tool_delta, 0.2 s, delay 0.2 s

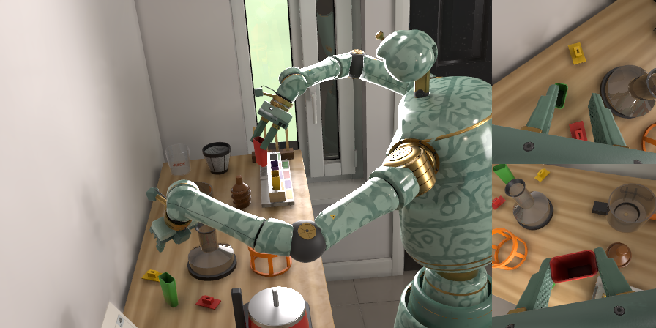R -40 779 1646, -57 76 -31, -48 -1 88, 50. L -287 846 1243, -36 83 43, 77 1 64, 38. Base. Camera 1040, -5 46 89, 99 10 0

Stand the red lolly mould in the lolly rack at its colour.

R446574459487499516497 L489484503501500499500 B500500500
